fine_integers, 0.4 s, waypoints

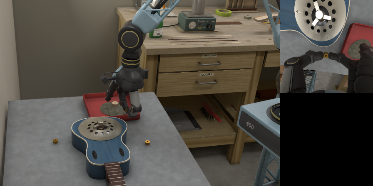R 491 -317 93, 1 0 -100, -4 -100 0, 12, tips 0 -20 157, 30 109 169, 0 15 160, -30 113 167. Camera 1017 730 780, -42 -78 -46, -89 45 7
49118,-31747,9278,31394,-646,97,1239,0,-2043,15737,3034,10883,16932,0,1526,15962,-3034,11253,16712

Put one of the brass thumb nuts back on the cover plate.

53747,-32192,8403,30682,6995,128,0,0,-1855,15652,3034,10848,16955,0,1237,15848,-3034,11555,16470
